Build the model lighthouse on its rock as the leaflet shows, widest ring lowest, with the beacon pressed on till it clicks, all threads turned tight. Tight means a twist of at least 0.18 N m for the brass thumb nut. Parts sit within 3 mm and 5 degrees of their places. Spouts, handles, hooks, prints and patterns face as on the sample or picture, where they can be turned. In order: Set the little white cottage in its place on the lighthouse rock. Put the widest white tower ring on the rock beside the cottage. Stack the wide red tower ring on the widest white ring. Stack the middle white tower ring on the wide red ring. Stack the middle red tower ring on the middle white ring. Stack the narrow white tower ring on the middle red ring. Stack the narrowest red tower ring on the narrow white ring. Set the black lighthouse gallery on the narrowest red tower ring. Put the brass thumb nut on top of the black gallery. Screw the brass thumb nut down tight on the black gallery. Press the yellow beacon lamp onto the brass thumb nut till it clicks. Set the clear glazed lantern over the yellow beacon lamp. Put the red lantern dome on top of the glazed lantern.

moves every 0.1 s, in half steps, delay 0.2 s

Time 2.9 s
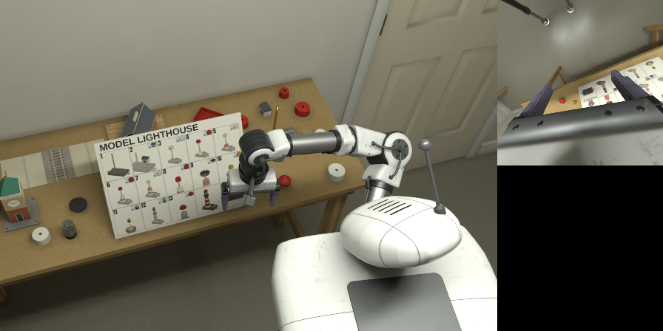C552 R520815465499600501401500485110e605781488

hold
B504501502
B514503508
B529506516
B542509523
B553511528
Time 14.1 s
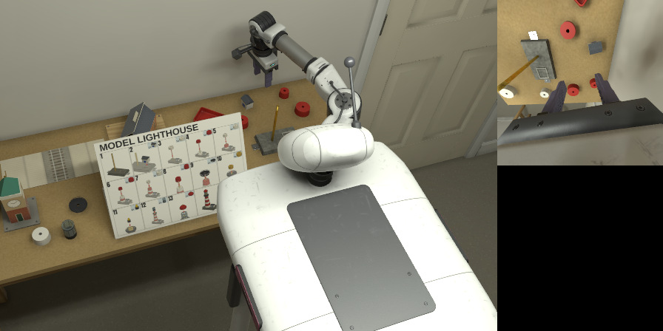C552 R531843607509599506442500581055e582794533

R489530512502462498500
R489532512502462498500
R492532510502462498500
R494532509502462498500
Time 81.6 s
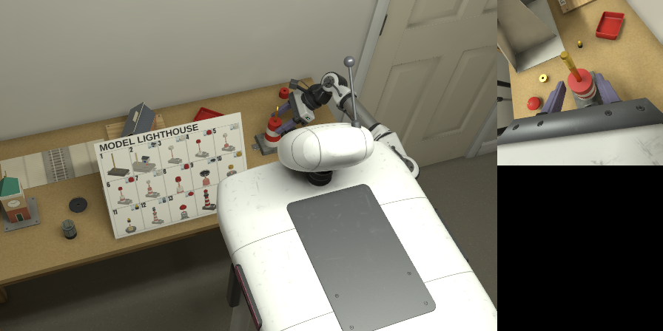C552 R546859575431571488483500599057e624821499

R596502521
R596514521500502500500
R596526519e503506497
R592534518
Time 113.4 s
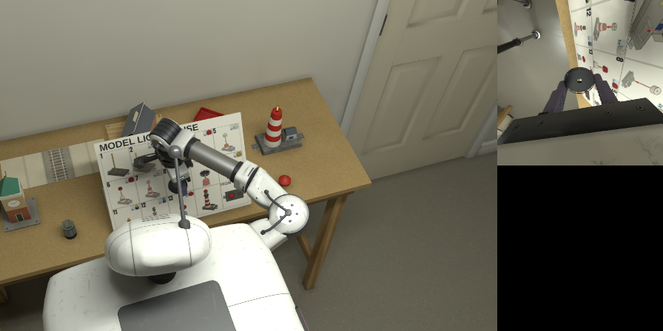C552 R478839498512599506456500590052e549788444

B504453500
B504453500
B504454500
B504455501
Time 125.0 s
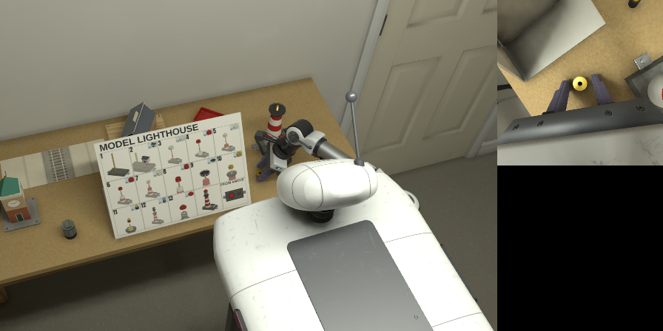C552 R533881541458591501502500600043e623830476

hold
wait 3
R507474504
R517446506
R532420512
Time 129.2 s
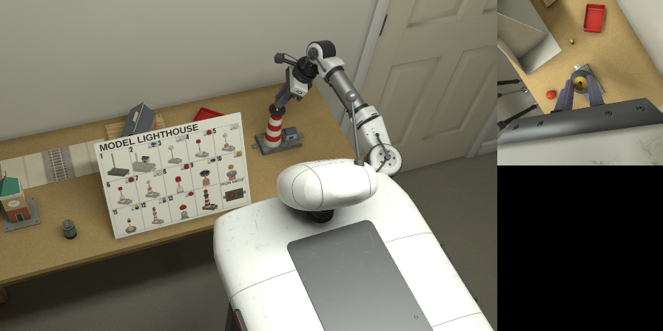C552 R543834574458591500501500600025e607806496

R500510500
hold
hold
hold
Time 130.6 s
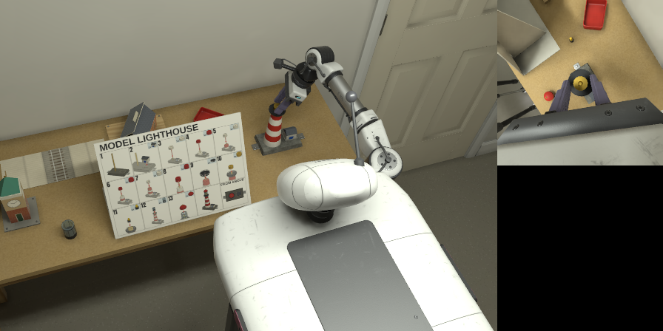C552 R543839574458591500501500600037e608809496

R504502499499500467500
R502500500499500467500
R504500499499500467500
R504500501499500467500
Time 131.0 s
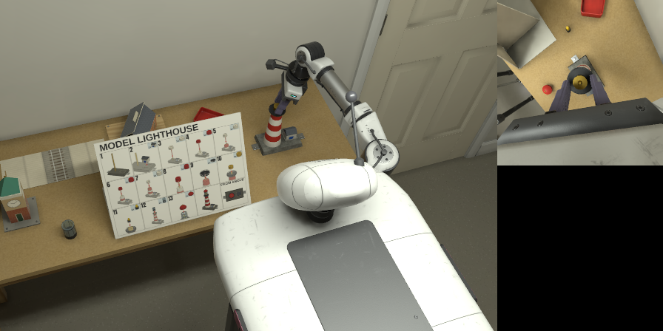C552 R544839574475597500501500600037e605803497

R502502500498500471500
R496502499499500477500
R498502500501500486500
hold
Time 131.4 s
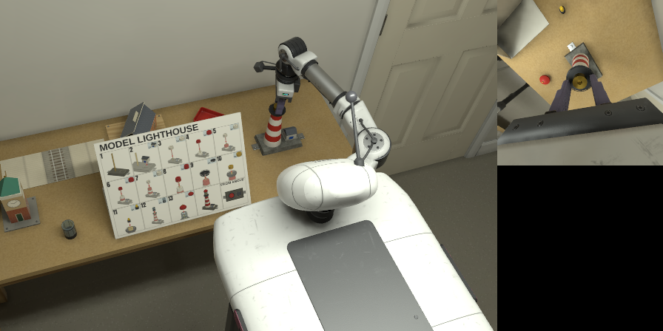C552 R544840574496600500501500600037e599796501

R500500500500500500500
hold
R500500500500494500500
R500500500500468500500
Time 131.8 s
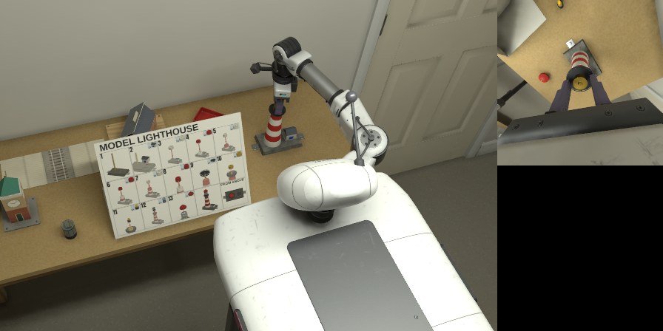C552 R544840574500600500501500600037e597794501

R500500500500446500500
R500500500500456500500
hold
hold
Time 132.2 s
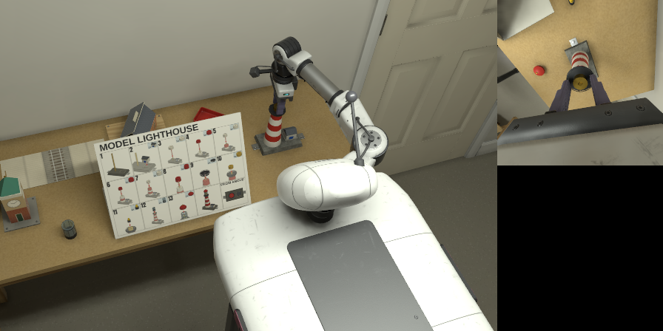C552 R544840574500600500475500597037e597795502

R500500500500500500477
hold
hold
hold
hold
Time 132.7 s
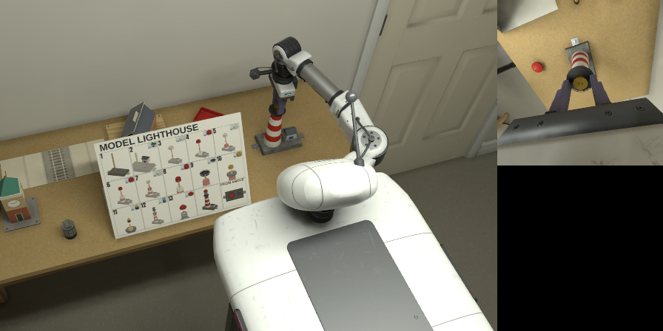C552 R544840574500600500473500596034e597795502

hold
R500500498500508500500
R500500498498546500500
R500502498498586500500
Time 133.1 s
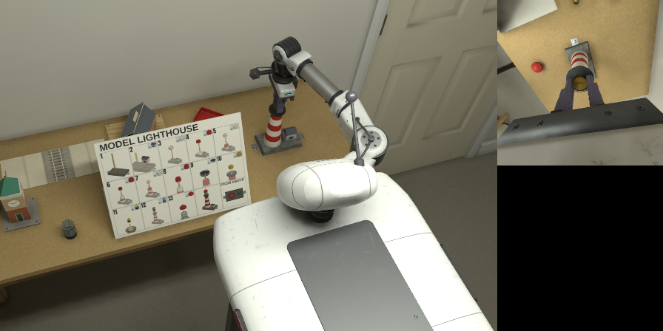C552 R544840574500600500473500596024e597795502

R500502498500606500500
R500502498500610500500
R500504498498612500500
R500504498498612500500e494472492
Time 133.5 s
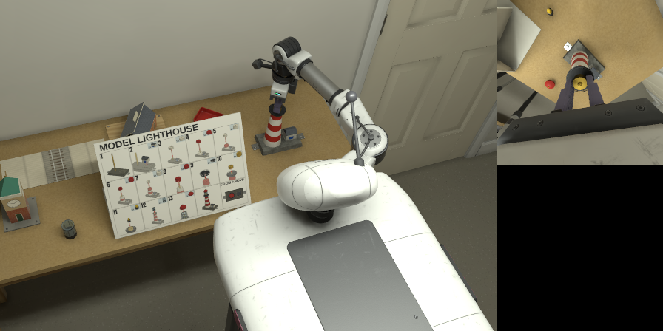C552 R544840574500600500532500595024e597793501

R500504500500612500500e495478495
R502504500500612500500e500500500
R502504500498612500500
R502504500498612500500e498498500
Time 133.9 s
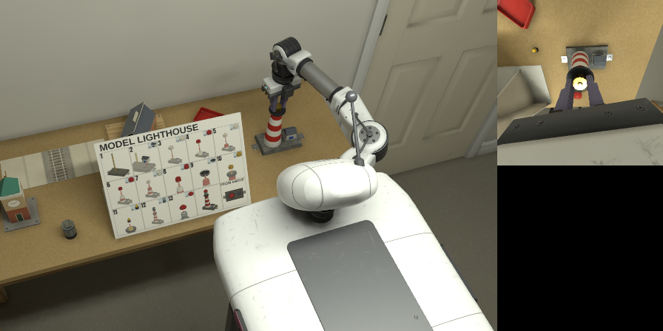C552 R544840574500600500594500533024e596789500

R502504500500612498500e501506502
R502504500500612498500
R502504500498612500500e498494500
R502504500498612500500e501506502
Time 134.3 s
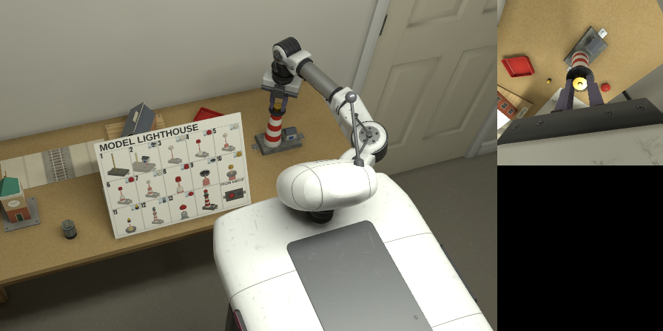C552 R543840574500600500593500464024e596789500

R502504499499612498500
R504504499499612498500e500498498
R504504499499612498500e501508502
R504504499498612500500
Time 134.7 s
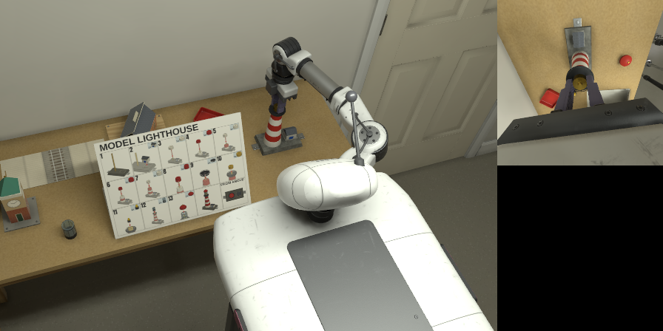C552 R543840574500600500539501408024e596789500

R504504499498612500500
R504504499499606498500
R504504499499568498500
R505504497498526500500
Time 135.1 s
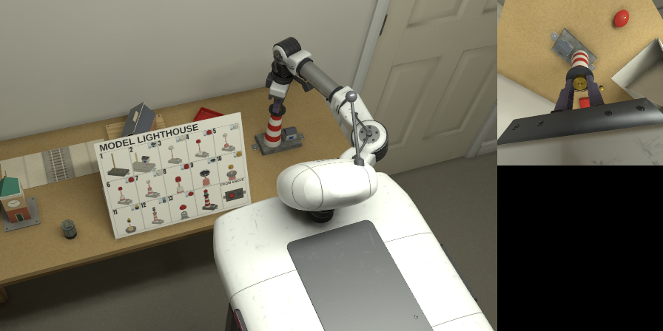C552 R543840575499600501462500408024e596787499

hold
hold
R505504497499500498513
hold
hold
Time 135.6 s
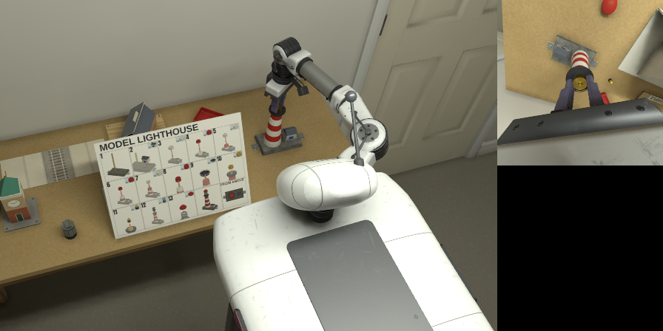C552 R543840575499600501443500418024e595785499

hold
hold
R500500500
R498498502500476500500e503514505
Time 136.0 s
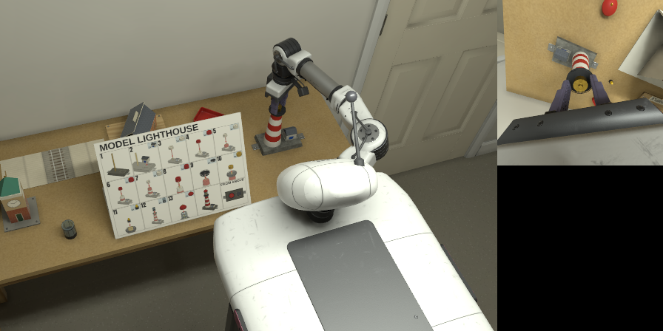C552 R544840574500600500443500418037e595785499

R498498502500432500500
R498500502500400502500
R498500500500388500500
R498500500500386500500
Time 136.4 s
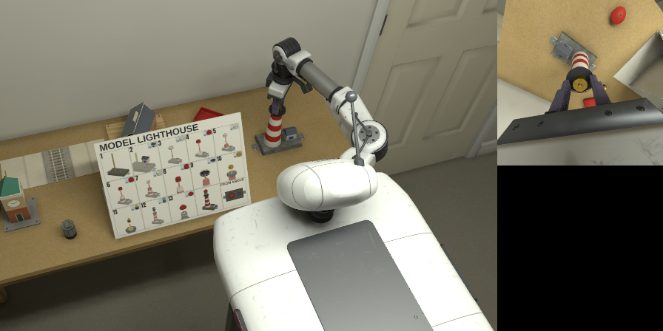C552 R544840574500600500481500402037e596789500

R500498500500386500500
R500500500500386500500
R500500500500386500500
R500500500500388500500
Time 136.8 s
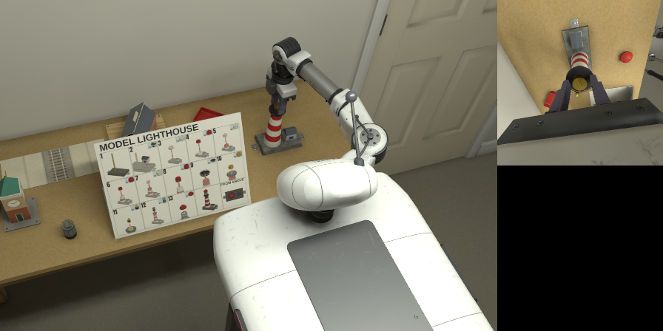C552 R544840574500600500550500413037e597792501

R500500502500388502500
R500500500500386500500
R500500500500386500500
R498500500500388500500
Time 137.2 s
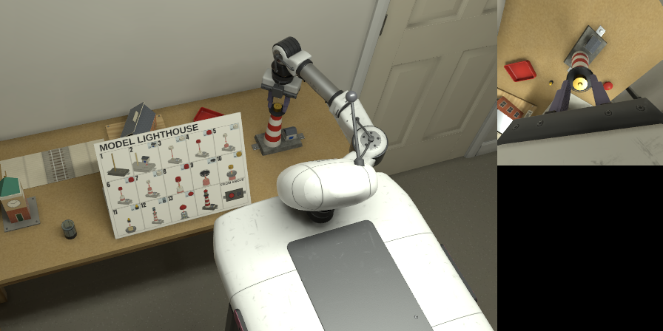C552 R544840574500600500597500476037e597796502

R500500500500388500500
R500500500500386500500
R500500500500386502500
R500500500500386502500
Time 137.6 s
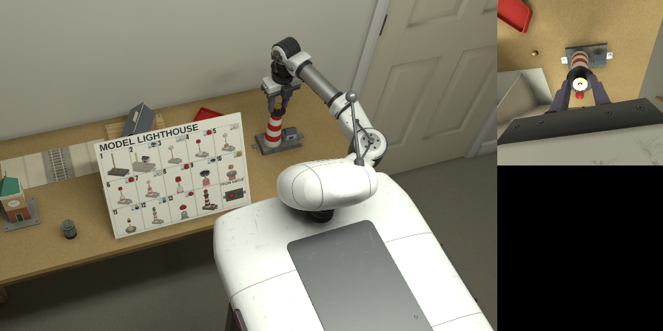C552 R544840574500600500584500554037e597799503

R500500500500388500500e498492500
R498500500500388500500
R500500500500386500500
R500502500500386500500
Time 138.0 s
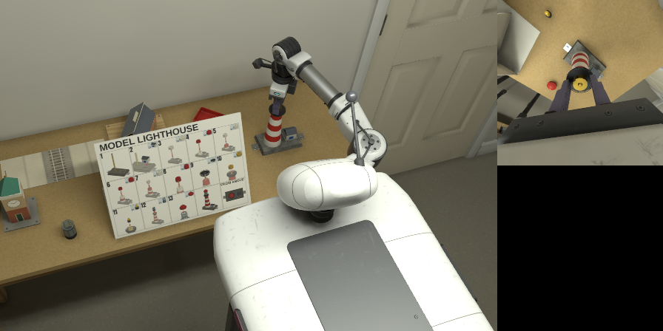C552 R543840574500600500508500600037e597800503

R500500502500386500500e500498498
R500500500500388502500e498484498
R500498500500388502500
R500500500500386500500
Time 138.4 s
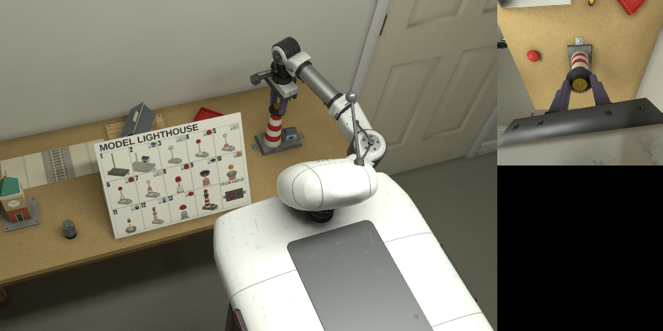C552 R543840574500600500440500580037e597801503

R500502500500386500500
R500500500500386500500
R500498500500388500500
R500500500500412500500
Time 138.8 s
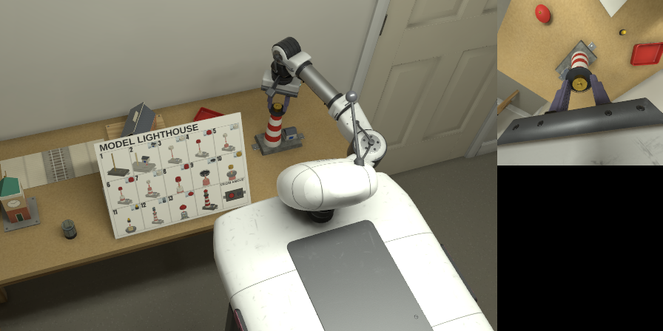C552 R544840574500600500401500512037e597801503

R500502500500454500500
hold
hold
R500500500500500500477
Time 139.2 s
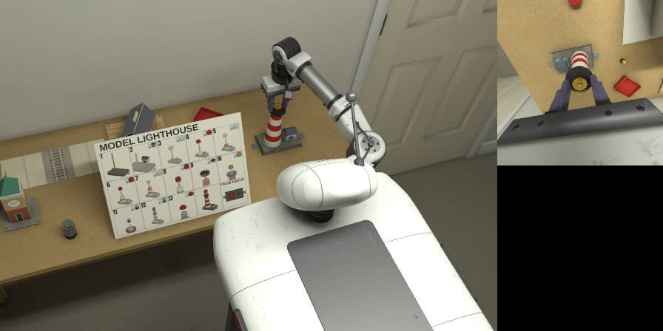C552 R543840574500600500407500462037e597803504

hold
hold
hold
hold
hold
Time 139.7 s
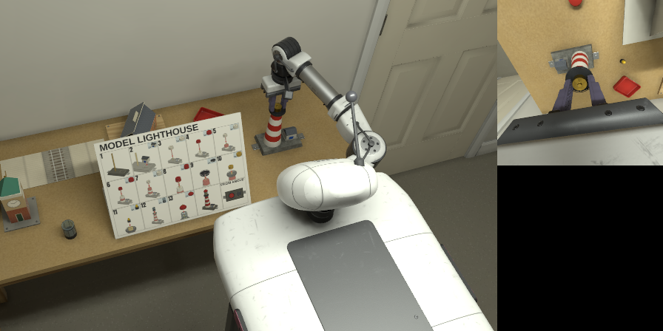C552 R544840574500600500408500462025e597803504

R500500500500526500500
R500500500500568500500
R500500500500600500500
R500500500500612500500
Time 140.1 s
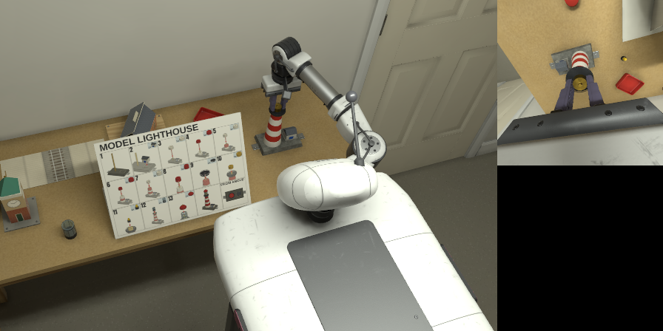C552 R544840574500600500403500474024e597803504

R498500500500614500500
R498500500500614500500
R498500500500614500500
R500500500500614500500
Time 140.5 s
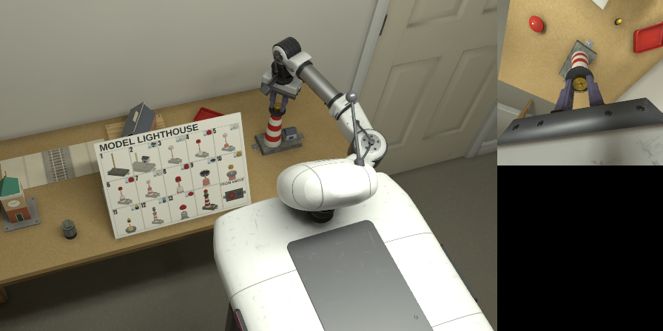C552 R544840574500600500414500551024e597800503

R498500500500614500500
R498500500500614500500
R498500500500616500500
R500500500498616500500
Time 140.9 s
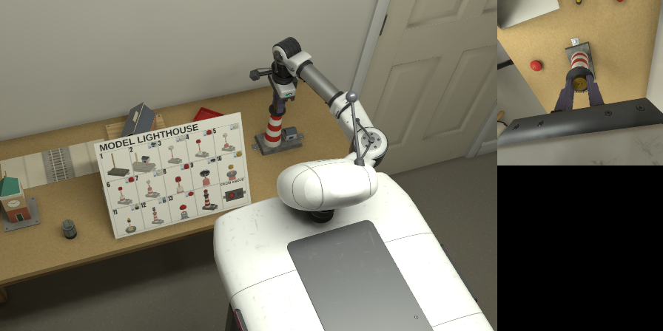C552 R544840574500600500479500598024e597797502

R500500500498614500500
R500500500500614500500
R500500500500614500500
R500500500500614500500
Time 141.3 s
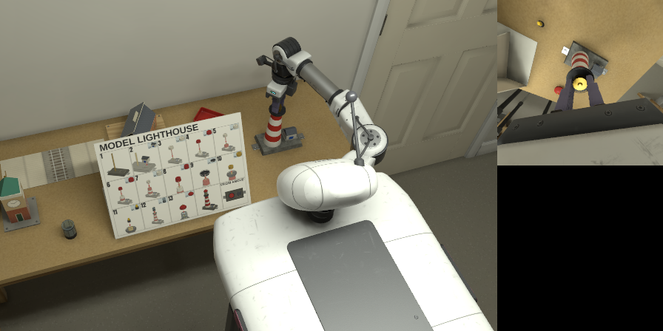C552 R544840574500600500557500582024e597794501

R500500500500614500500
R500500500500614500500e494484499
R500500500498614500500e498500501
R500500500498614500500
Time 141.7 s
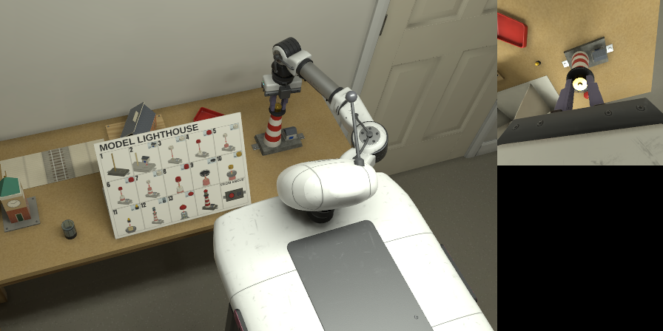C552 R543840574500600500599500514024e596789500

R500500500500614498500e501508502
R500500500500614498500
R500500500498614500500
R500500500498614500500e500502502
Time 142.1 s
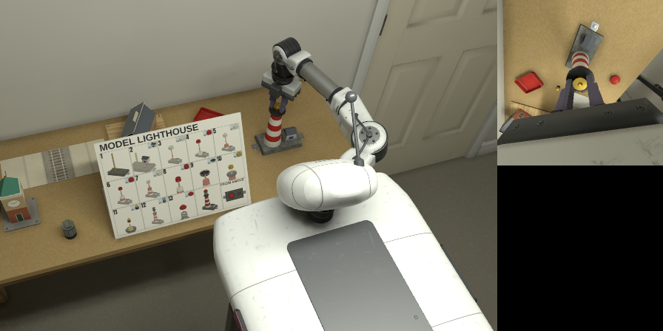C552 R543840574500600500578500438024e596789500

R500500500498614500500e501510504
R500500500500614500500
R502502500500616498500
R502502500499616498500
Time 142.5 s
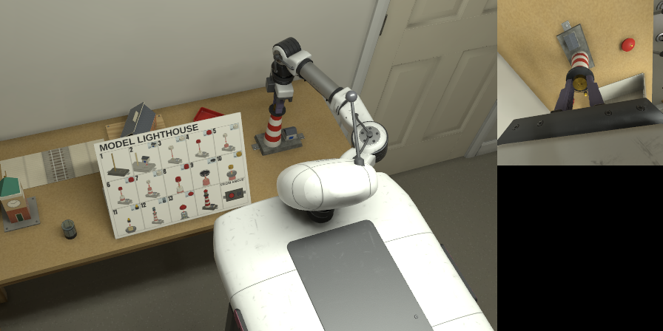C552 R543840574499600500508500400024e596789500

R502502499498590500500
R500502498500546500500
hold
hold
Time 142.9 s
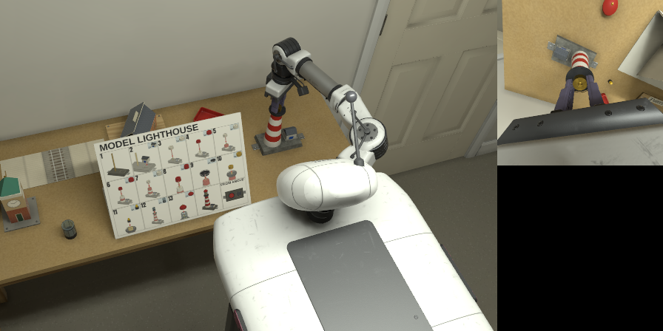C552 R543840575500600500441500419024e594785499

hold
R502500499498498500513
hold
hold
hold
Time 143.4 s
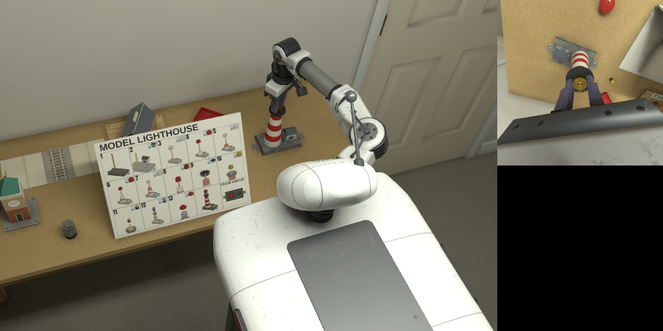C552 R543840575500600500440500420024e594784499

hold
R498500500
R498500502500476500500
R498500502500432500500
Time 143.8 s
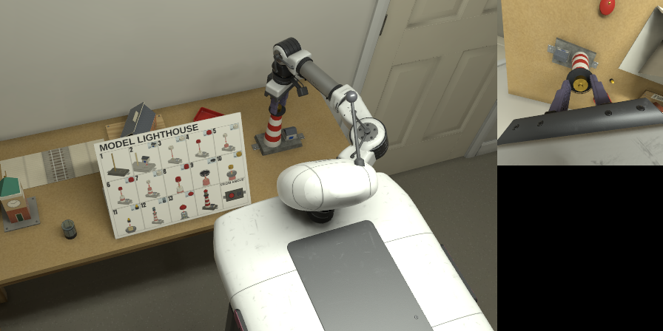C552 R544840574500600500440500420037e594784499

R500498500500398500500
R500498500502388500500e511530507
R500500500502386502500
R500502500500386500500
